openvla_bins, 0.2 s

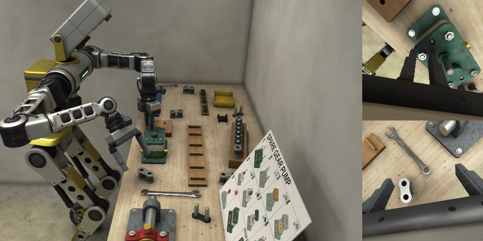R -157 135 1221, 48 87 10, -53 38 -75, 110. L -136 19 1500, -2 88 47, 60 39 -70, 22. Base. Camera 826, 2 -88 -47

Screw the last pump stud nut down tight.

128 128 128 128 128 128 255 128 128 128 129 103 114 50 128 128 128
